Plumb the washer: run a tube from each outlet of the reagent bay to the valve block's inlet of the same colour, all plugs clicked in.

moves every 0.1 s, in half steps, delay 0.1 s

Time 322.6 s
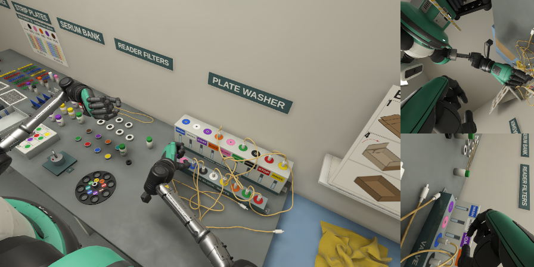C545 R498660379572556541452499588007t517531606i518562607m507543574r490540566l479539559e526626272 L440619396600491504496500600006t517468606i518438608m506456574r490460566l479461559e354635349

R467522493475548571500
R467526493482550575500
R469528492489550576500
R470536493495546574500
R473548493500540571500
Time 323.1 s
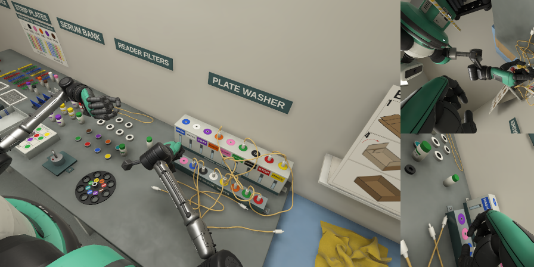C545 R487667376530595503495498600006t517532607i518562607m507543574r490540566l479539559e516633277 L440619396600491504496500600006t517468606i518438608m506456574r490460566l479461559e354635349

R476560493504532566500
R480564494509526559500
R487552496510518544500e489522458
R492534497507512530500
R496516499
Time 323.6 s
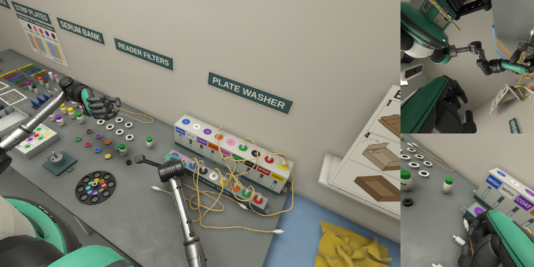C545 R479682375476597506523500597006t517532607i518562607m507543574r490540566l479539559e510642267 L440619396600491504496500600006t517468606i518438608m506456574r490460566l479461559e354635349

hold
hold
hold
R503504500
R507506501
R507508501
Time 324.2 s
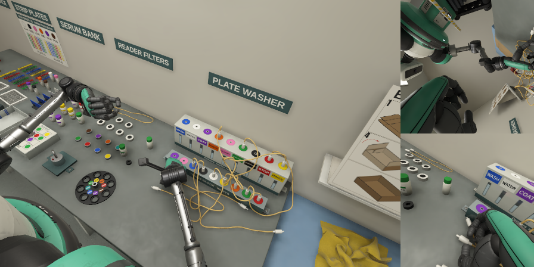C545 R479684375470595508526500597006t517532607i518562607m507543574r490540566l479539559e509642265 L440619396600491504496500600006t517468606i518438608m506456574r490460566l479461559e354635349

R507508501
R504510501
R503512500
R501512499
R501510499
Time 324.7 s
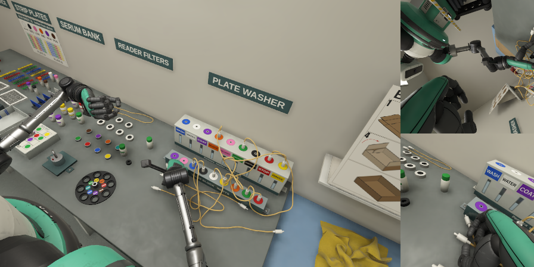C545 R480688375470595508525500597006t517532607i518562607m507543574r490540566l479539559e509642265 L440619396600491504496500600006t517468606i518438608m506456574r490460566l479461559e354635349

R500510500
R500512500
R500512500
R500514500i500500501
R500500500500500500500
